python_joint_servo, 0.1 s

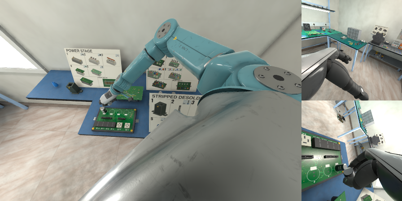R joints 91 28 -131 87 12 -6 48, 528 -97 904, 40 -2 -91, 19 98 6, 23, tips 15 27 124, 21 65 125, 4 66 126. L joints 133 37 -134 141 66 -106 -148, 421 297 1185, 76 11 -64, 15 -99 0, 96, tips 15 12 123, 21 -106 124, 4 -106 125. Torso joints 404. Base. Head -44 56. Camera 90 -49 1448, 40 -38 -83, -69 -72 0
right.servo_j([1.582, 0.488, -2.292, 1.522, 0.214, -0.099, 0.845])
right.gripper.move(0.023)
right.move_thumb(0.015, 0.027, 0.124)
right.move_index(0.021, 0.065, 0.125)
right.move_middle(0.004, 0.066, 0.126)
left.servo_j([2.326, 0.639, -2.332, 2.469, 1.149, -1.855, -2.584])
left.gripper.move(0.096)
left.move_thumb(0.015, 0.012, 0.123)
left.move_index(0.021, -0.106, 0.124)
left.move_middle(0.004, -0.106, 0.125)
torso.move(0.404)
base.move(0.000, 0.000, 0.000)
head.move(-0.762, 0.979)

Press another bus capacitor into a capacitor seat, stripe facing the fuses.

right.servo_j([1.604, 0.527, -2.272, 1.585, 0.334, -0.218, 0.945])
right.gripper.move(0.008)
right.move_thumb(0.016, 0.049, 0.117)
right.move_index(0.020, 0.051, 0.121)
right.move_middle(0.004, 0.056, 0.122)
